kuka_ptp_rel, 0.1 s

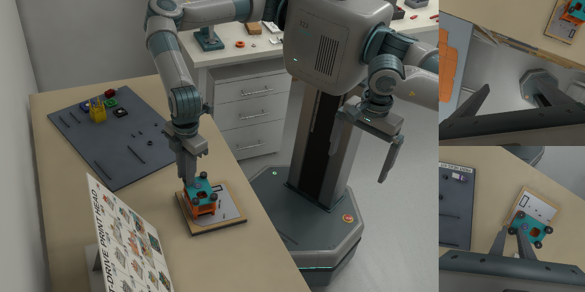R joints 99 13 -105 77 -78 79 69, 679 -28 100, -1 0 -100, 12 99 0, 28. L joints 110 66 -87 125 109 -102 61, 454 347 251, 0 0 -100, 0 -100 0, 128. Torso joints 645. Base. Camera 1342 647 1043, -58 -49 -66, -67 74 4

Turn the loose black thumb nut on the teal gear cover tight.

R: PTP_REL {A1 -0.40, A2 -0.03, A3 0.69, A4 -0.12, A5 -0.57, A6 0.67, A7 -11.95}
